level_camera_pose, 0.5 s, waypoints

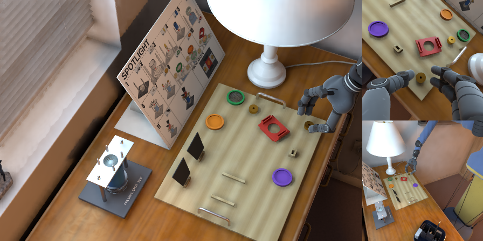R 365 1405 1013, -47 88 0, -27 -14 95, 37, tips 0 -31 176, 15 29 178, -15 29 178. Base. Camera 2222, -1 81 58, 100 1 0
R591851503453588500473486595037t500500500i500500500m500500500 B500500500

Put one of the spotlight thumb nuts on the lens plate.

R591857503453588501473485595038
